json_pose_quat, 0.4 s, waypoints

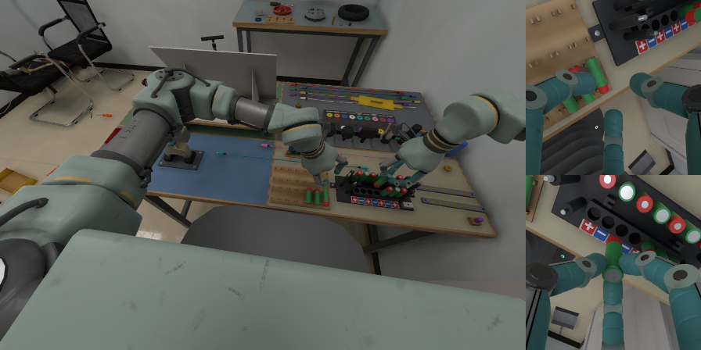R 422 -338 147, -1 10 -99, 1 -99 -10, 12, tips 0 -15 146, 12 7 147, -12 7 146. L 403 -151 148, 12 -51 -85, 16 -83 53, 34, tips 0 24 147, 22 -13 147, -21 -12 147. Base. Camera 93 7 614, 51 8 -86, 14 -99 0
{"right": {"position": [0.422, -0.338, 0.147], "rotation": [0.051, -0.999, -0.005, 0.004], "gripper": 0.012, "thumb": [0.000, -0.015, 0.146], "index": [0.012, 0.007, 0.147], "middle": [-0.012, 0.007, 0.146]}, "left": {"position": [0.403, -0.151, 0.148], "rotation": [0.272, 0.957, 0.095, 0.036], "gripper": 0.034, "thumb": [0.000, 0.024, 0.147], "index": [0.022, -0.013, 0.147], "middle": [-0.021, -0.012, 0.147]}, "base": [0.000, 0.000, 0.000]}

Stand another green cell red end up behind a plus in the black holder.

{"right": {"position": [0.421, -0.362, 0.106], "rotation": [0.003, -1.000, -0.005, 0.000], "gripper": 0.000, "thumb": [0.000, -0.003, 0.140], "index": [-0.002, -0.003, 0.138], "middle": [0.000, -0.001, 0.139]}, "left": {"position": [0.389, -0.133, 0.111], "rotation": [0.141, 0.904, 0.403, -0.028], "gripper": 0.033, "thumb": [0.000, 0.025, 0.147]}}
